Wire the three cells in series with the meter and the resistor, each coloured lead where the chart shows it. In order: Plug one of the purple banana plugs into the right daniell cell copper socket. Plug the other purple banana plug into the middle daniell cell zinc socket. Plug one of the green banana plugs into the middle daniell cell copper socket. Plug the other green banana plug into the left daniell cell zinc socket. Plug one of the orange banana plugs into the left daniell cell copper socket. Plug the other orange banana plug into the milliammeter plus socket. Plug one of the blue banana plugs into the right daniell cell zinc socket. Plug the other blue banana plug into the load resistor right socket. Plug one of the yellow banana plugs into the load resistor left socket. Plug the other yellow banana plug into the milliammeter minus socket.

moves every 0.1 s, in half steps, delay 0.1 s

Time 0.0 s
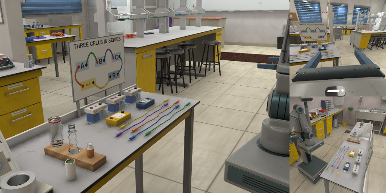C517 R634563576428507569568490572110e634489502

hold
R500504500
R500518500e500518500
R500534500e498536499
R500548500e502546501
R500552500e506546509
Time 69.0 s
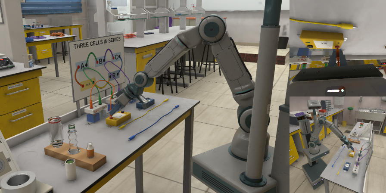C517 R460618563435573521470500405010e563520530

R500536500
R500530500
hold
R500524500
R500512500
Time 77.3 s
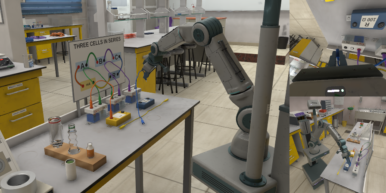C517 R496596649467578553438525426010e560526546

R442518520473522530500
R459528516478518521500
R478526511487512512500
R489520506493506506500
R497514503497502503500
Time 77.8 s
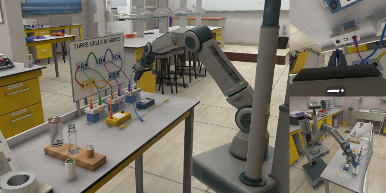C517 R486601653461580545425501434010e555532554

R499510502
hold
R500500500500500500500
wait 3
R501504498
R499508497
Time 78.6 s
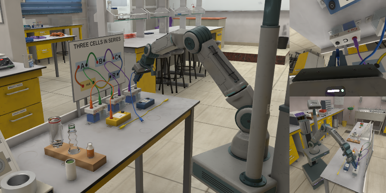C517 R486603653461580545425500434010e554533555

R499510497
R499510497
R500510500
R500514500
R502522501
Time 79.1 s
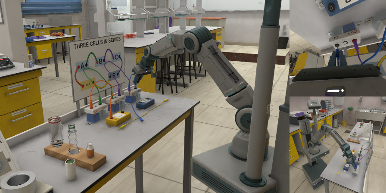C517 R486606652460580545425500434010e554533555

R500528500
R500532500
R500532500
R500536500
R500536500
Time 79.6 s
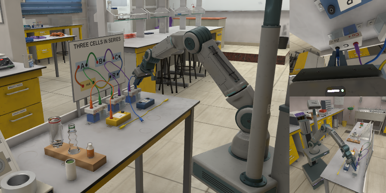C517 R486609653459579546425500434010e554534556

hold
R500522500
R500512500
R500500500
R501496498
